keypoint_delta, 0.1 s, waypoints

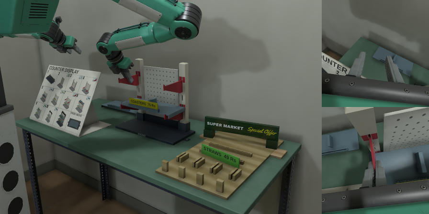R -147 263 1325, 36 82 45, 78 0 -63, 3. L -424 143 1452, 24 51 83, 96 1 -29, 42. Base. Camera 478, -1 29 96, 100 2 0

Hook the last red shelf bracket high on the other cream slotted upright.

R501499500483502509513502485 L500500500 B500500500
